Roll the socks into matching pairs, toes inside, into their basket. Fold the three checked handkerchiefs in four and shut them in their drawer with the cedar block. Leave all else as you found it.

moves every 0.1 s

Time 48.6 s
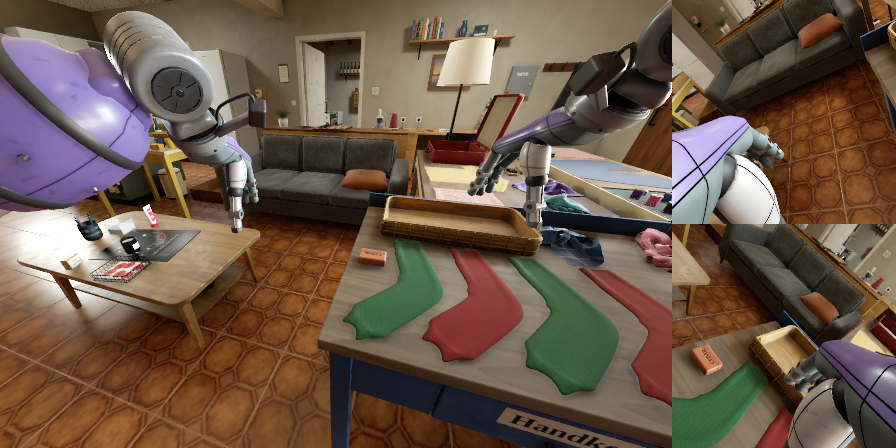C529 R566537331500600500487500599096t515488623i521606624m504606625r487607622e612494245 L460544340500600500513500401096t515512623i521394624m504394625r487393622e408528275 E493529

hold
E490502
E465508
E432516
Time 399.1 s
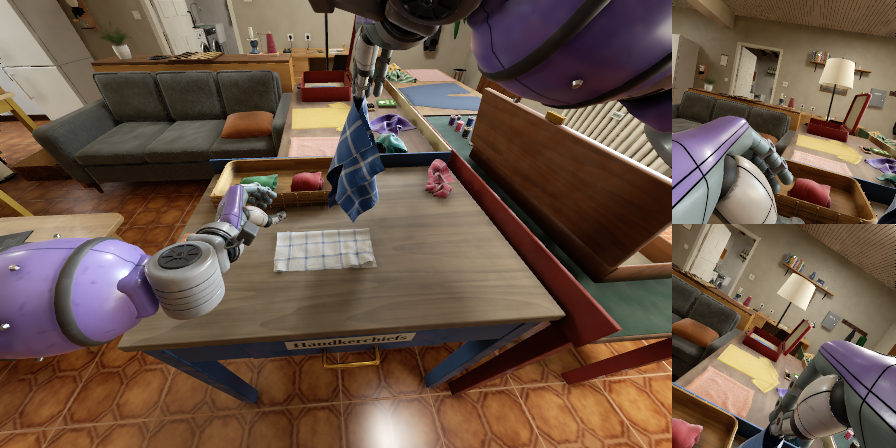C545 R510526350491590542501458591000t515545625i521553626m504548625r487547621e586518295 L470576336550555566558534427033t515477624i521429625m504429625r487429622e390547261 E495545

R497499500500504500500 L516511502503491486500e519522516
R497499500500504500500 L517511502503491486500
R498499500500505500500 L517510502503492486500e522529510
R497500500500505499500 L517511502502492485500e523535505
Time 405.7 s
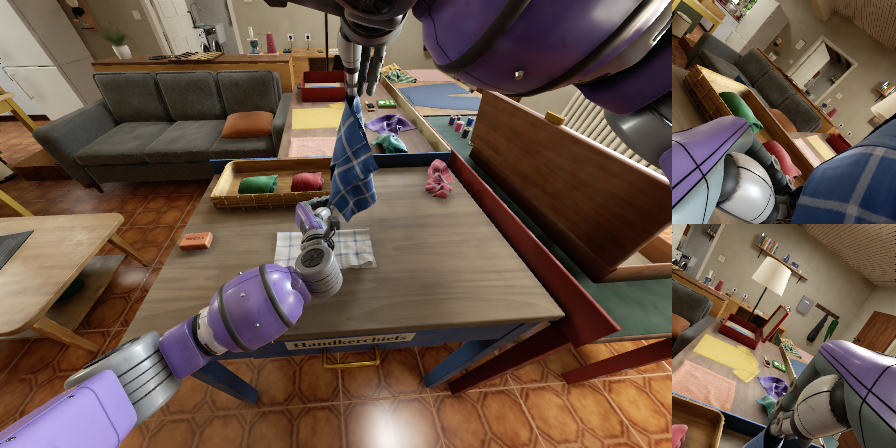C545 R507526350498590543516458589000t515545625i521553626m504548625r487547621e576515298 L496590358551521584586500448000t514461625i520450626m504452625r487453622e432591265 E495545

R501502500 L495491499499504505500e491499498
R503504501501500500500 L490482497498507510500e482496497
R503504501 L488478497498509512500
R503504501501499500500 L488478497498509512500
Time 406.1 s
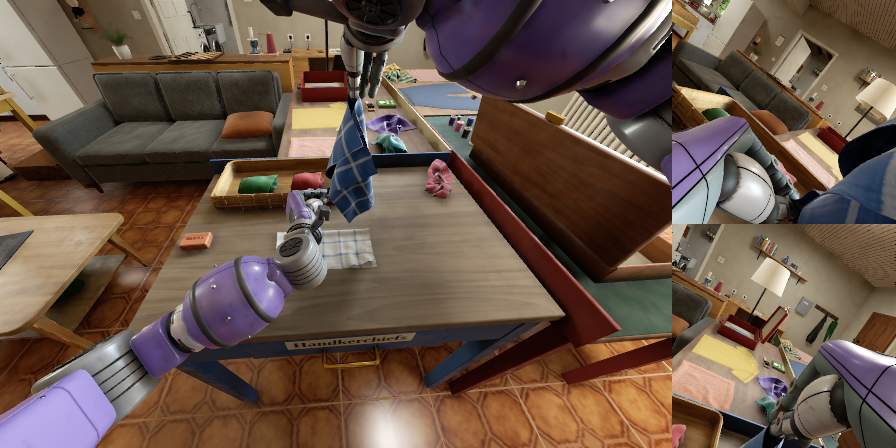C545 R508527350498590544515457589000t515545625i521553626m504548625r487547621e577516298 L492583356555530578579510440000t514461625i520450626m504452625r487453622e426588265 E495545

R503504501501499500500 L488478497498510512500
R504504501 L488478497497510512500
R503504501501500500500 L488479498497509512500
R503505501502500500500 L489479498498509512500e476473506
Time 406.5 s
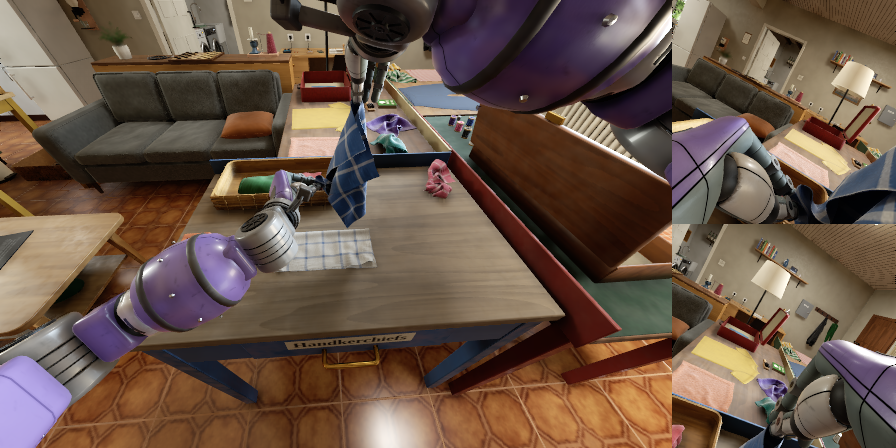C545 R510529351498589545515455588000t515545625i521553626m504547625r487547621e579517297 L487574355559544568567521429000t514461625i520450626m504452625r487453622e415579267 E495545

R503505501 L489478497498509512500e476471506
R503504501501499501500 L489478497497509512500e477471504
R503504501 L488479497497509512500e479471503
R504504501501500500500 L489479498498509512500
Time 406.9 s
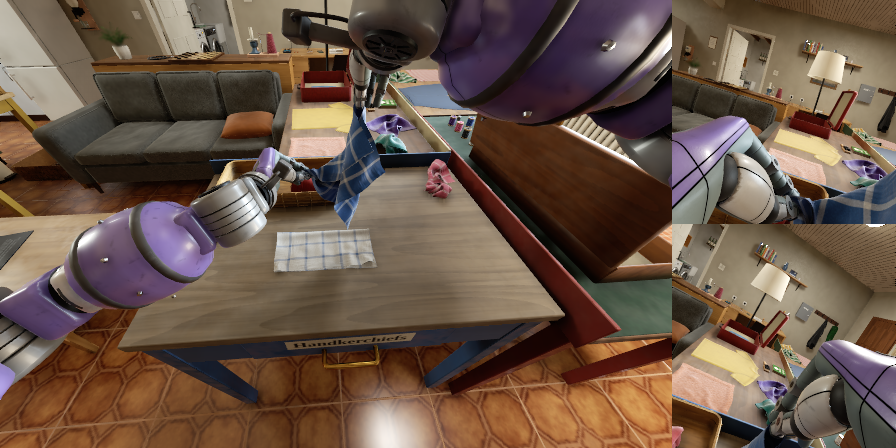C545 R511530351497588547514454588000t515545625i521553626m504547625r487547621e582519297 L483567353558555560554528421000t514461625i520450626m504452625r487453622e405567269 E495545

R504505501501500500500 L489479497498510512500
R503504501501499500500 L490478497497510512500
R503505500502499500500 L494478498497509512500
R503506500502499501500 L499478498498509512500
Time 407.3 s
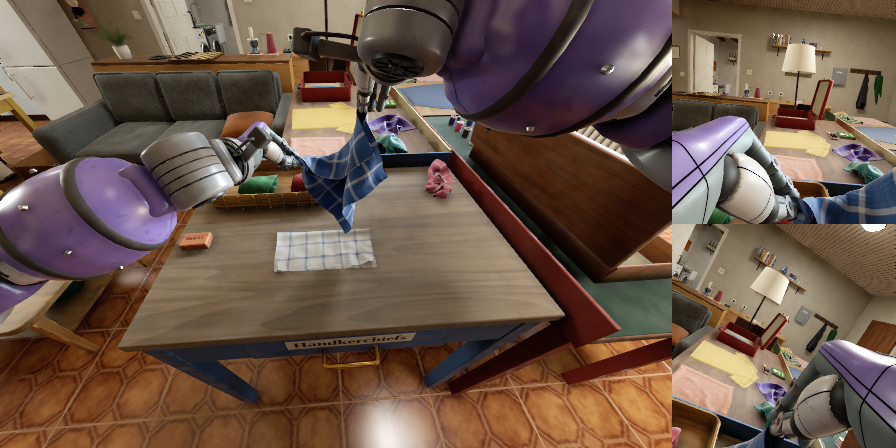C545 R513533351496587549513452587000t515545625i521553626m504547625r487547621e584521296 L479557352554569548535534413000t513460625i520450626m504452625r487453622e399555270 E495545

R503506500502499501500 L501479498498509512500
R503505500503499501500 L500480499497509512500e498471507
R502506499503498501500 L500479499497509512500
R502506500 L501478498498509512500
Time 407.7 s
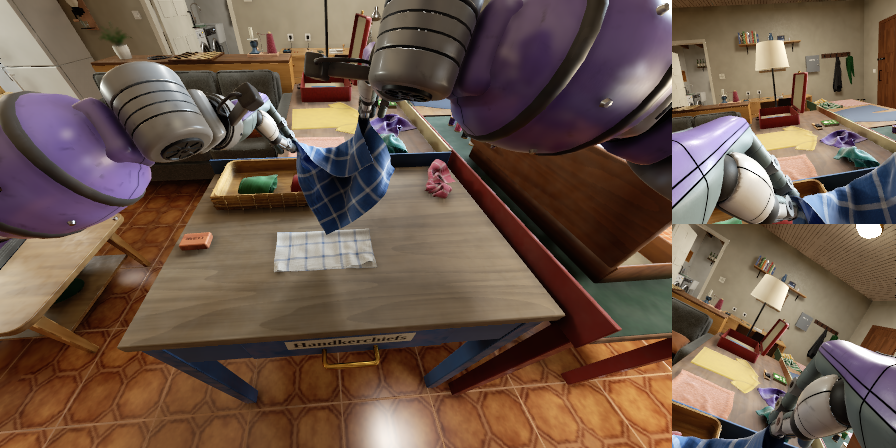C545 R514535352494585552512449585000t515545625i521553626m504547625r487547621e587523295 L479548351547580539516535408000t513460625i520450626m504452625r487453622e398543272 E495545

R503506500502499501500 L502479498498509512500
R503506500503499501500 L502479499497509512500
R503506500503499501500 L501479499497509512500
R503506500502499501500 L501479498498509511500
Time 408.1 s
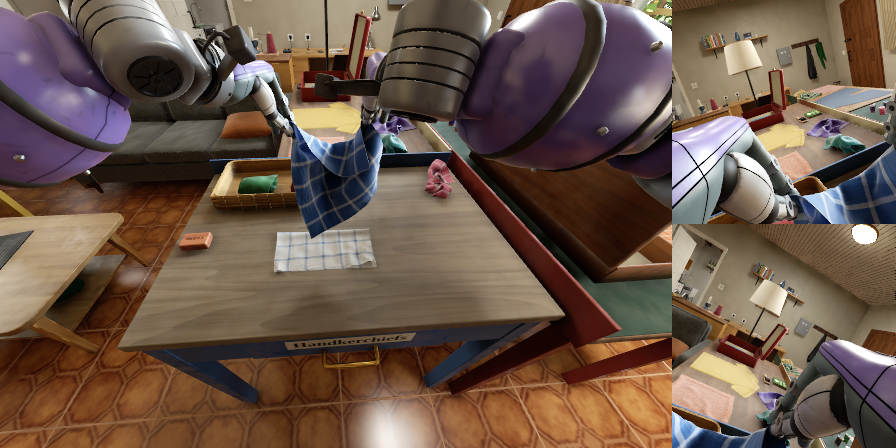C545 R515538352492583555512446583000t515545625i521553626m504547625r487547621e589526294 L479539349536588530497533406000t513460625i520450626m504452625r487453622e400534275 E495545

R502506500502498500500 L501479498498509512500
R502506500503498500500e507503496 L502479498497509512500
R503506500503499501500e506502496 L502480498497509512500
R503505500502499501500 L502480498498508511500
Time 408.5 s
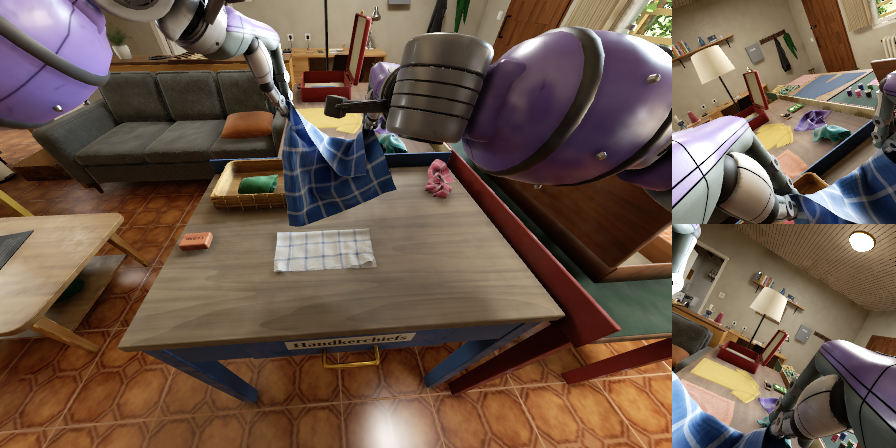C545 R516540352490581558510443582000t515545625i521553626m504547625r487547621e592528292 L480530348523595522479527406000t513460625i520450626m504452625r487453622e404525279 E495545

R502504500501499501500 L501488499499505507500
hold
hold
hold
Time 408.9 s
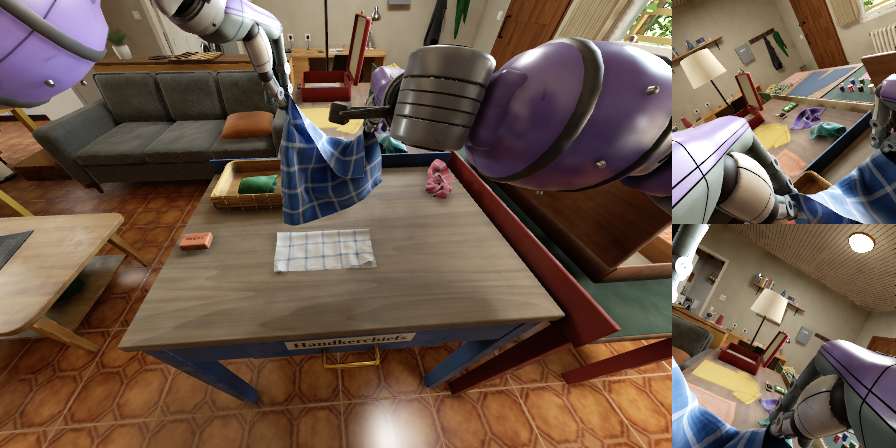C545 R516541352489581558510443581000t515545625i521553626m504547625r487547621e593528291 L480529348520596521475526407000t513460625i520450626m504452625r487453622e406522280 E495545

hold
hold
hold
R500503499501499500500
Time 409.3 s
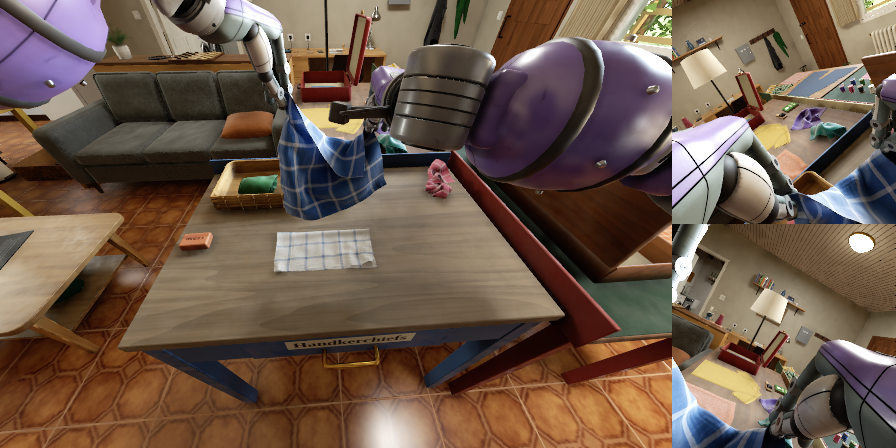C545 R516541352489580558510442581000t515545625i521553626m504547625r487547621e593528291 L480529348520596521475526407000t513460625i520450626m504452625r487453622e405522280 E495545

R500507499502498500500t501515494i499490496m500500498r500504501
R500508499502498501500t500498499i500503500m499511500r500508500
R500508499502498501500t500485499i500515499m500521500r500518501
R501508499503497501500t500478499i500518499m500518500r500520500
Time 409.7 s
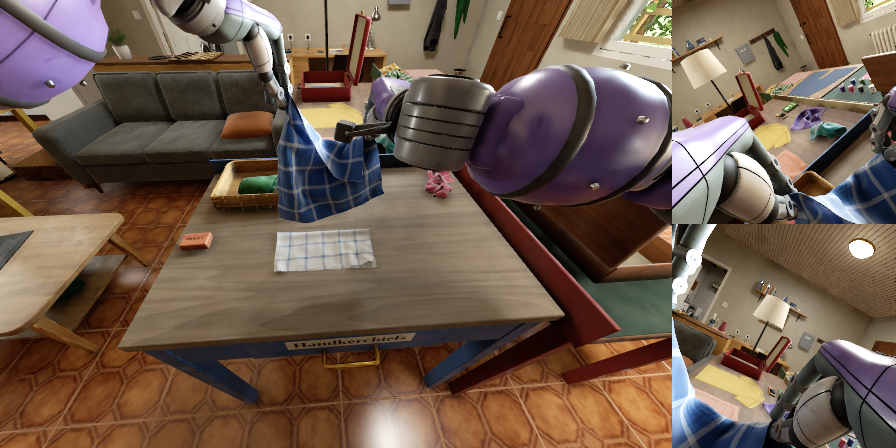C545 R516544351486578561508440580008t515538624i521560626m504561625r487559622e595531290 L480529348520596521475526407000t513460625i520450626m504452625r487453622e405522280 E495545

R501508499503497501500t500478499i500517498m500515500r500515500
R500505499t500488500i500508500r500509499
Rt500496500i500502500m500503500
Rm500500501r500502500
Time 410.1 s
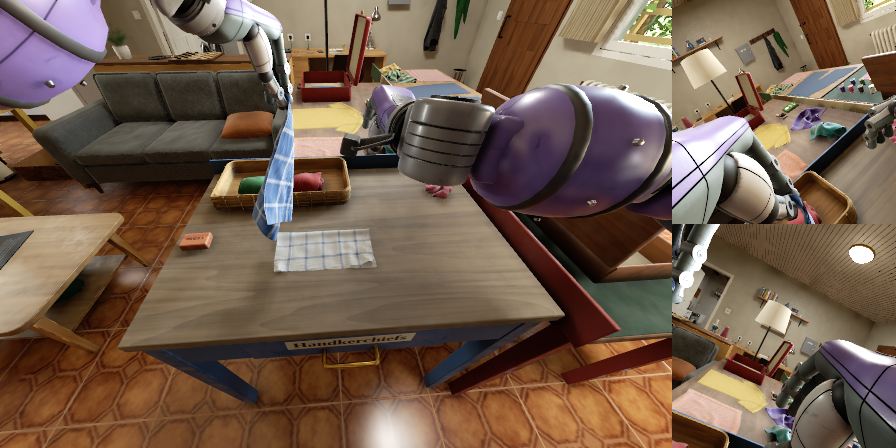C545 R516546351485577562506438578035t515522624i521572625m504571625r487571621e597533289 L480529348520596521475526407000t513460625i520450626m504452625r487453622e405522280 E495545

Ri500499500
hold
hold
R500505497501503506500
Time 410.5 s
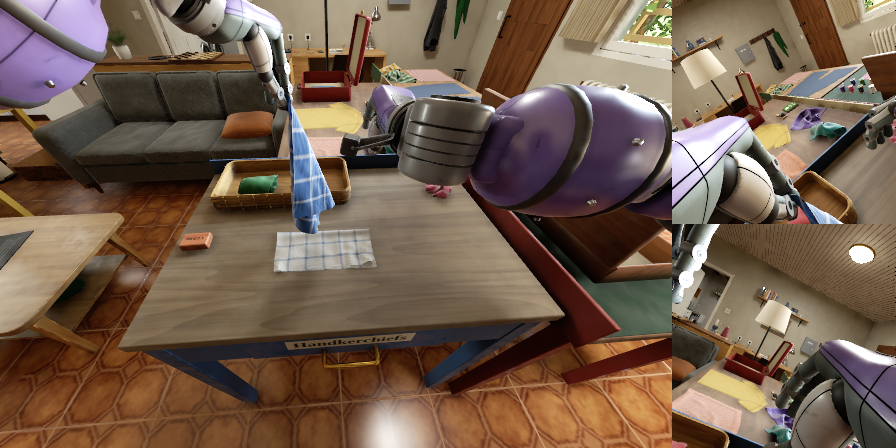C545 R516546351484577562508438578034t515522624i521571625m504571626r487571622e596533289 L480529348520596521475526407000t513460625i520450626m504452625r487453622e405522280 E495545

R500510494501506512500
R500511492501507514500
R499512492502507514500e498513501
R499512492502506514500
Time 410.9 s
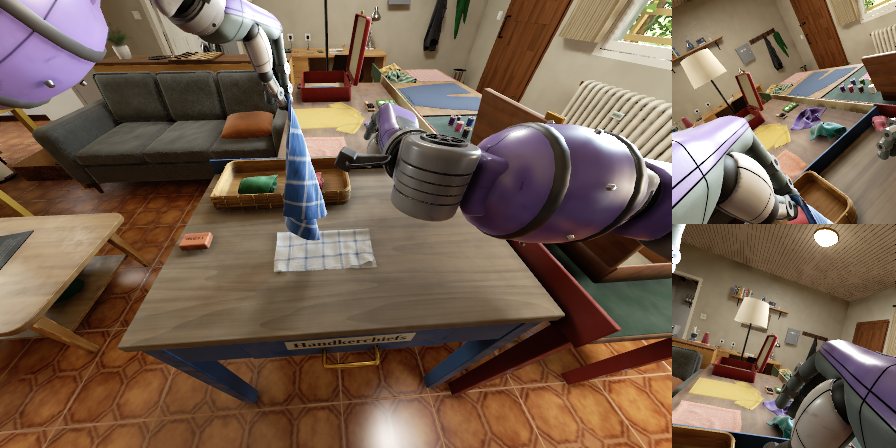C545 R515551348475571566528440575034t515522624i521571625m504571626r487571622e596539289 L480529348520596521475526407000t513460625i520450626m504452625r487453622e405522280 E495545

R499512492502506513500
R500511493501507513500
R499512492501507514500
R499513492502507514500
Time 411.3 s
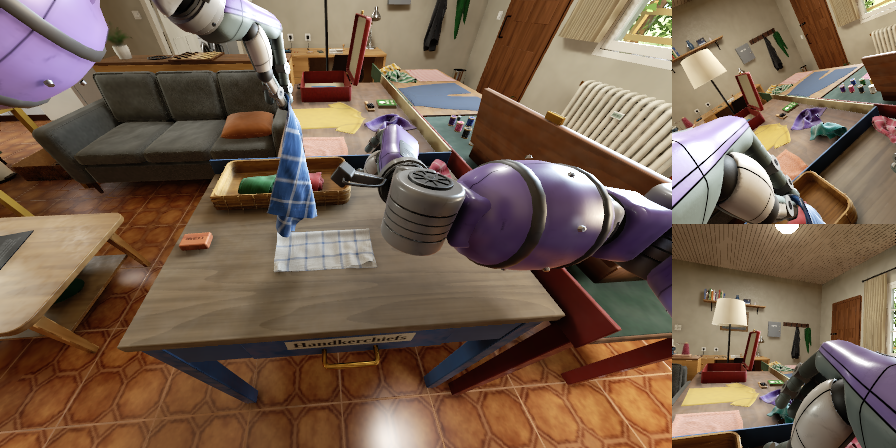C545 R515555345468563570547446570034t515522624i521571625m504571626r487571622e594546289 L480529348520596521475526407000t513460625i520450626m504452625r487453622e405522280 E495545

R499512492502507513500
R499512492501507513500e493515501
R499513492501506514500e493514500
R497514492502506514500 Le500497499
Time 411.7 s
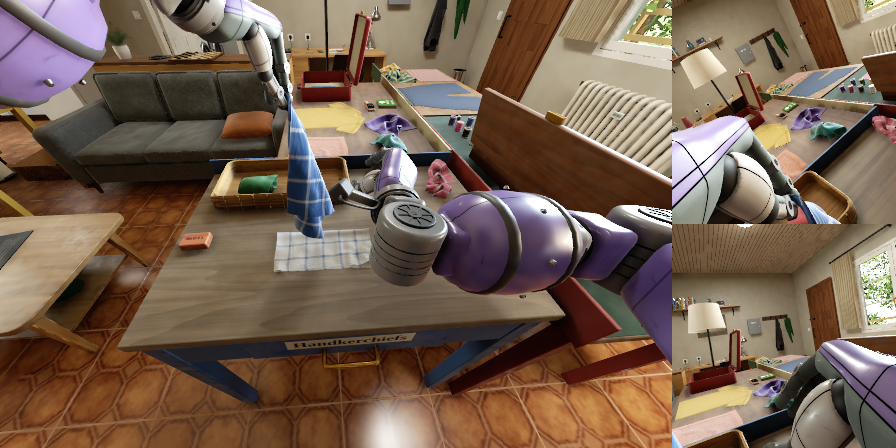C545 R514560342463556574562455564034t515522624i521571625m504571626r487571622e591553289 L480528348520596521475526407000t513460625i520450626m504452625r487453622e406522280 E495545

R495515492503506513500
R493516492503506513500
R492517491503506514500e485529496
R493516491504506514500e485534491
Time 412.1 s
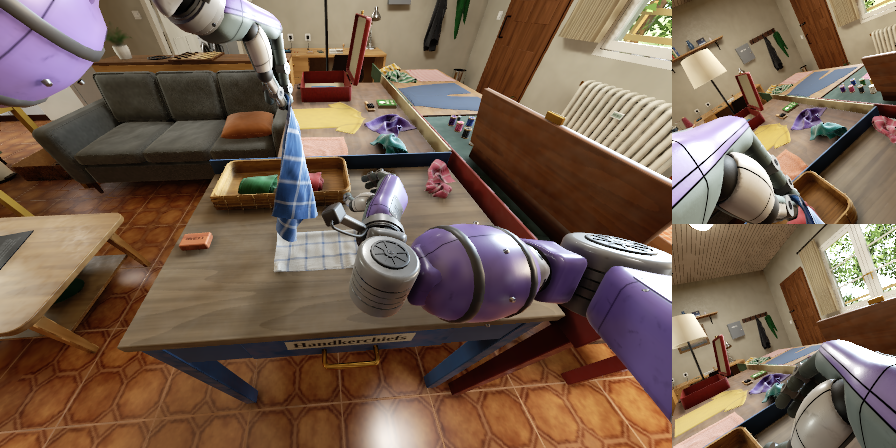C545 R511567338459542581577469555034t515522624i521571625m504571626r487571622e585563288 L480529348520596521475526407000t513460625i520450626m504452625r487453622e405521279 E495545

R493516491504506514500e485535487
R493516491503506514500e485534485
R493517492503506514500e484533483
R493517492503506514500e484532481
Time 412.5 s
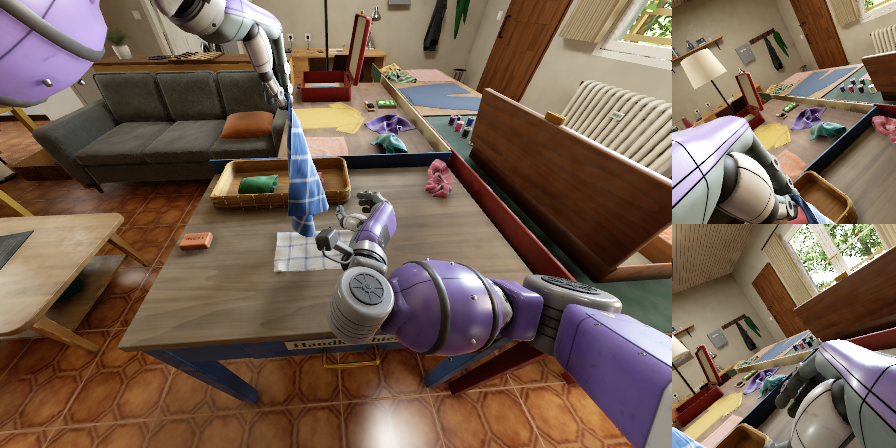C545 R509573335459531586586482548034t515522624i521571625m504571626r487571622e579579282 L480529348520596521475526407000t513460625i520450626m504452625r487453622e405521279 E495545

R493516491504506514500e483530480
R493516491504506514500e483529478
R493515492503505513500e484526478
R495510495502503508500e490516485
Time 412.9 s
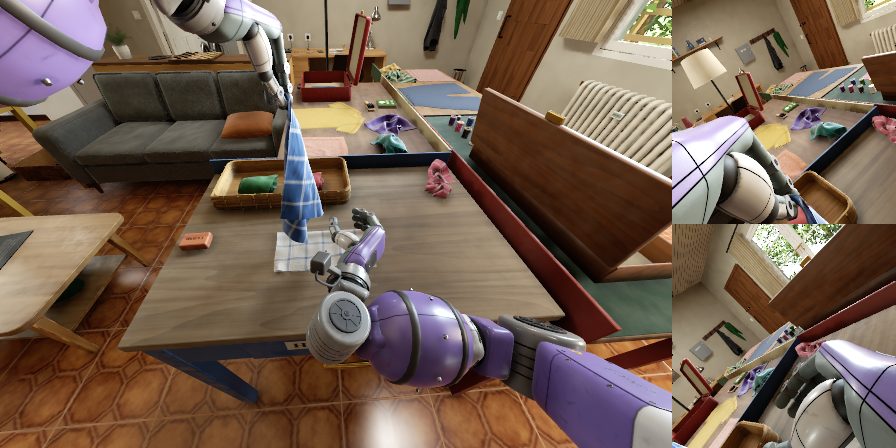C545 R506579331461519590592498540034t515522624i521571625m504571626r487571622e571591272 L480528348520596521475526407000t513460625i520450626m504452625r487453622e405521279 E495545

hold
hold
hold
hold
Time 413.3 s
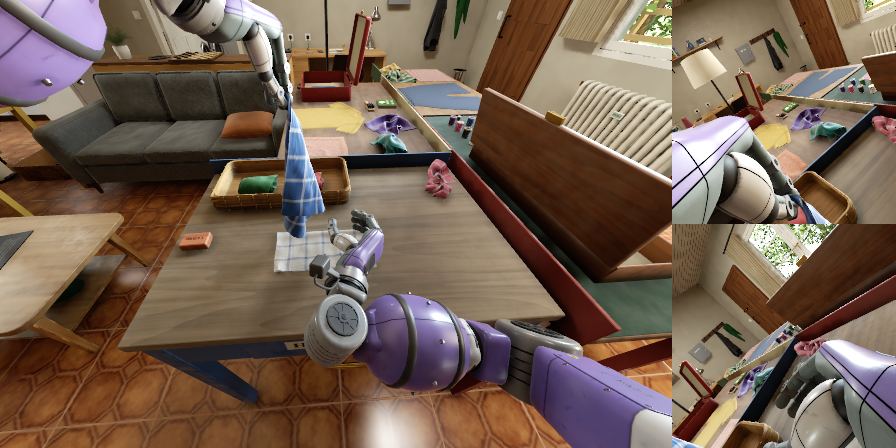C545 R505580331462517591592500539034t515522624i521571625m504571626r487571622e570592271 L480529348520596521475526407000t513460625i520450626m504452625r487453622e405521279 E495545

hold
hold
hold
hold
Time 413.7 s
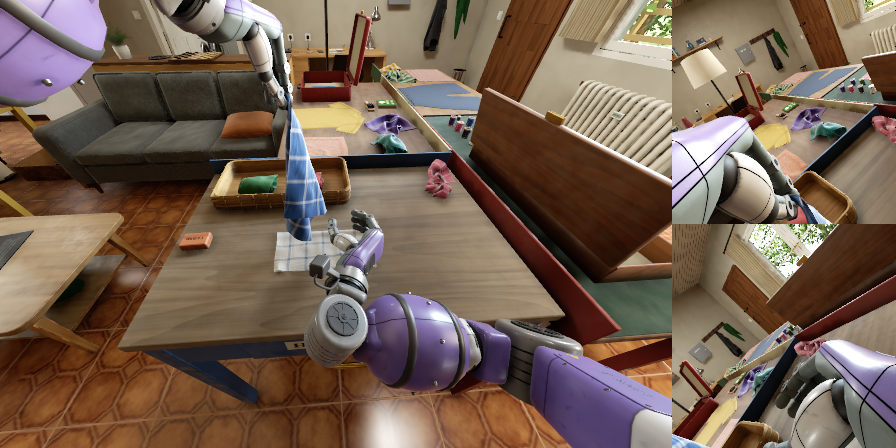C545 R505580331462517591592500539034t515522624i521571625m504571626r487571622e570592271 L480529348520596521475526407000t513460625i520450626m504452625r487453622e405521279 E495545

hold
hold
hold
hold
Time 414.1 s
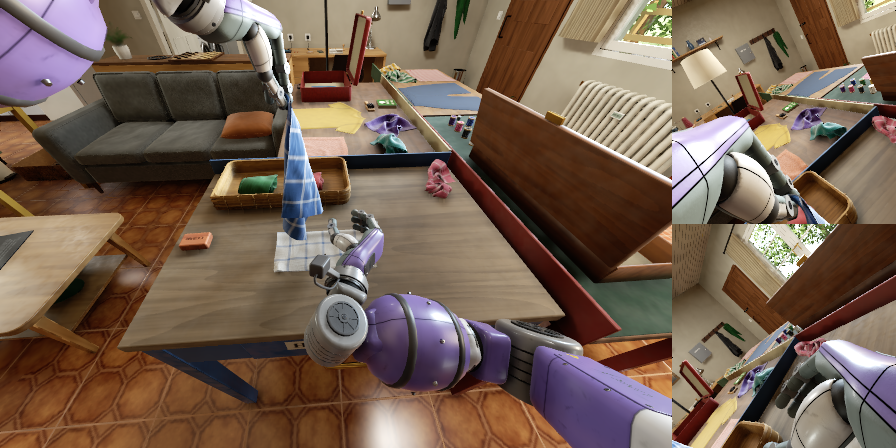C545 R505580331462517591592500539034t515522624i521571625m504571626r487571622e570592271 L480529348520596521475526407000t513460625i520450626m504452625r487453622e405521279 E495545

hold
hold
hold
hold
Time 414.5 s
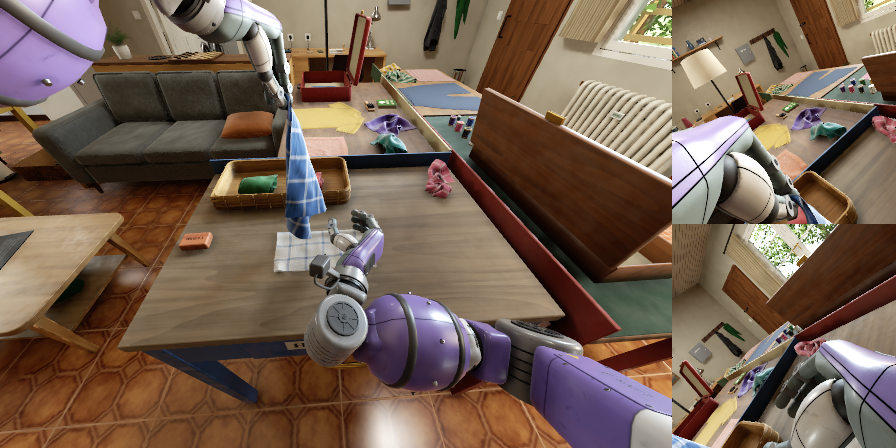C545 R505580331462517591592500539034t515522624i521571625m504571626r487571622e570592271 L480529348520596521475526407000t513460625i520450626m504452625r487453622e405521279 E495545

hold
R499500499500501500500 L500500500498494500500
R497500498e492506495 L500500500497487500500
R496501498500502500500e490509492 L500499500496485501500
